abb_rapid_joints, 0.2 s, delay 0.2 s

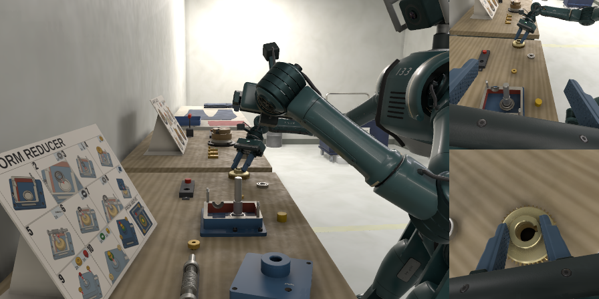R joints 44 43 -34 63 -88 72 -66, 590 -309 41, 31 62 -72, 89 -46 -1, 39. L joints 23 56 7 103 -54 82 -58, 429 272 314, 22 -94 -27, -97 -18 -16, 110. Torso joints 435. Base. Camera 334 1078 392, 22 -96 -20, -98 -22 1
T_ROB_R: MoveAbsJ [44.2,43.3,-33.5,62.5,-87.9,71.8,-65.8], vmax, fine, tool0;
T_ROB_R: g_MoveTo 39.4;
T_ROB_L: MoveAbsJ [23.1,56.5,7.2,103.4,-54.1,82.4,-58.5], vmax, fine, tool0;
T_ROB_L: g_MoveTo 110.0;
Set_torso [434.6];
Set_base [0.0,0.0,0.0];

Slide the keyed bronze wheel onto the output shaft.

T_ROB_R: MoveAbsJ [39.8,46.3,-32.4,81.3,-94.9,66.0,-44.7], vmax, fine, tool0;
T_ROB_R: g_MoveTo 29.5;
T_ROB_L: MoveAbsJ [22.7,56.5,7.5,103.5,-54.0,82.4,-58.6], vmax, fine, tool0;
Set_torso [435.7];
Set_base [0.0,-0.1,0.0];
